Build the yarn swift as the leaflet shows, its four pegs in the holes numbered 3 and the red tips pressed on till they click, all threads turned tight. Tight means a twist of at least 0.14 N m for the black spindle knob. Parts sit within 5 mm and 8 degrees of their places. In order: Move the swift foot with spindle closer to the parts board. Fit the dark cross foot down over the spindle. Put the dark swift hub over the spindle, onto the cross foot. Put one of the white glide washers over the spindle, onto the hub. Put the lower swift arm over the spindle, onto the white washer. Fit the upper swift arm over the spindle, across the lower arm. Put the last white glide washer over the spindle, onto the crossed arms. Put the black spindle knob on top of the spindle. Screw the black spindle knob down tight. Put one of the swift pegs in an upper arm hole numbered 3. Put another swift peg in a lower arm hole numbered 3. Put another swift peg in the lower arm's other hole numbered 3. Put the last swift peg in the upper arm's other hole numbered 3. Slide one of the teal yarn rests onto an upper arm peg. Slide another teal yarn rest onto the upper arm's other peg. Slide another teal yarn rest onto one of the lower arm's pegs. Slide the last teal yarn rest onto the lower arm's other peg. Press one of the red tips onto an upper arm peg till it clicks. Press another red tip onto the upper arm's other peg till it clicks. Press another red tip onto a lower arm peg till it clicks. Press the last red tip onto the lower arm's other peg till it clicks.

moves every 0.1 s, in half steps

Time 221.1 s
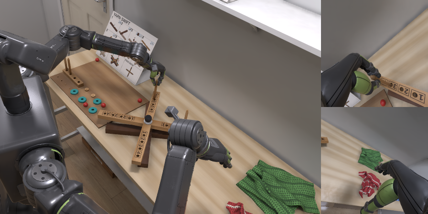C542 R546659373500600500589500546096t515488623i521606624m504606625r487607622l472604602e506652299 L513702522502600500420501440003t514464624i523448626m506445625r490457556l478458551e417649520

L498474501
L498480501
hold
L497496499
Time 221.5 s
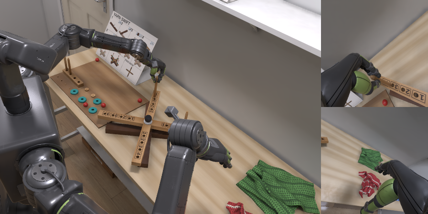C542 R546659373500600500589500546096t515488623i521606624m504606625r487607622l472604602e506652299 L513699523502600500420502440003t514464624i523448626m506445625r490457556l478458551e416648520

hold
hold
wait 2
L496498500
hold
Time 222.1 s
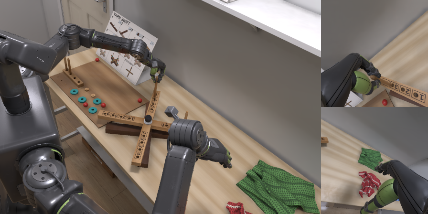C542 R546659373500600500589500546096t515488623i521606624m504606625r487607622l472604602e506652299 L513699522502600500420501440003t514464624i523448626m506445625r490457556l478458551e416648520

hold
hold
L496500500498500496500
L494504501498500492500
L494508501498500492500
